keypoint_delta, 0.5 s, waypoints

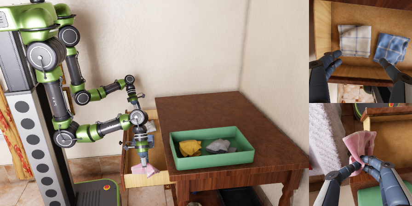R -87 737 868, 2 99 14, -8 -13 99, 0, tips 0 -6 141, 12 7 144, -12 6 144. L -158 780 1466, 21 98 2, 8 0 -100, 90, tips 0 54 146, 12 -53 147, -12 -52 147. Base. Camera 1542, -2 43 90, 100 5 0

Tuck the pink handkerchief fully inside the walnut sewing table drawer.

R501495479500500503500499503t500520488i500481491m500482491 L501500500498500496498500505t500500499i500500500m500500500
